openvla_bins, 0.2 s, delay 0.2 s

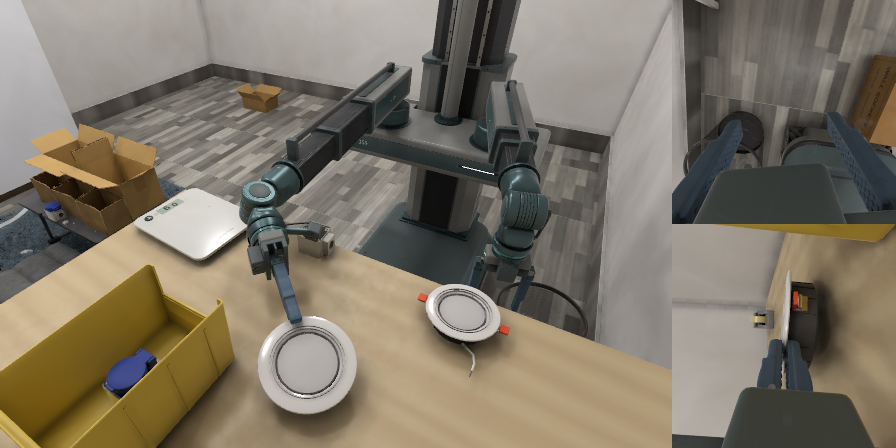R -61 136 579, 34 72 -60, -7 65 75, 4. L 333 164 841, 1 79 61, -96 -15 21, 80. Camera 1262, -1 -79 -61

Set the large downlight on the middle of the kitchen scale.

128 125 127 126 129 127 1 128 128 128 128 128 128 255
